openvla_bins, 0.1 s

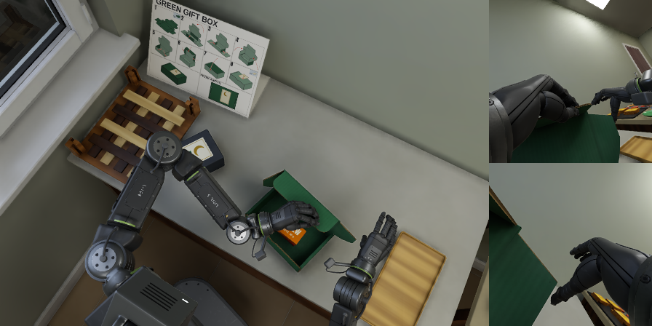R 356 176 1137, 33 -42 85, 44 -73 -53, 80, tips 12 -7 104, 18 86 105, 4 86 106, -11 86 102, -23 82 89. L 187 157 1101, 92 18 36, -38 65 66, 0, tips 12 -32 104, 18 -40 105, 4 -44 105, -10 -46 103, -23 -46 92. Base. Camera 1316, 0 -38 -93

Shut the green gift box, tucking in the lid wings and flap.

123 130 128 128 128 128 254 128 128 128 128 128 128 128 128 128 128 128 128 128 128 128 128 128 128 128 128 128 0 128 128 128 128 128 128 128 128 128 128 128 128 128 128 128 128 128 128
